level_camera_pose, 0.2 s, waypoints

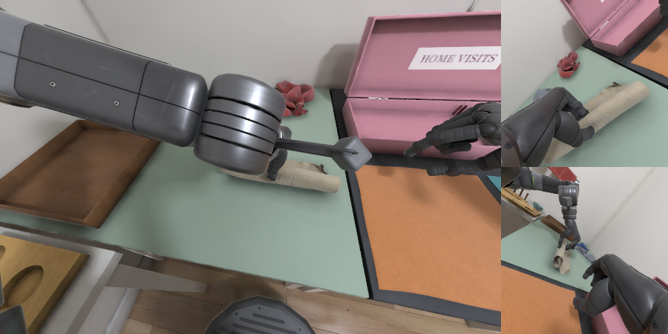R 286 243 185, -45 87 22, -78 -50 38, 25, tips 15 19 124, 15 75 125, 6 43 74, -10 40 66, -22 39 59. L 33 289 220, 1 100 3, -32 3 -95, 6, tips 15 -26 124, 21 -47 124, 4 -46 125, -12 -47 122, -28 -90 109. Base. Head 12 32. Camera 1115, -6 79 61, 100 7 0
R571561296455587522422450538025t500500500i500500500m500500500r500500500l500500500 L508572305501600503468503405006t500500500i500500500m500500500r500500500l500500500 B500500500 E500500

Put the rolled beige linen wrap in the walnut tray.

Rm500500499l500499500 L509568307502600505469505405000t501488497i499507497m500502499
